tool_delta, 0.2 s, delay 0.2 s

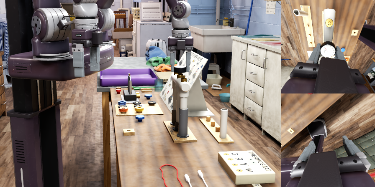R -160 205 1166, 0 100 0, -32 0 -95, 94. L 154 264 1524, 0 100 0, -100 0 5, 48. Base. Camera 527, 0 23 97, 100 0 0

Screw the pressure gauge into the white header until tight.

R500500500500500500500 L500500503500500600490 B500500500
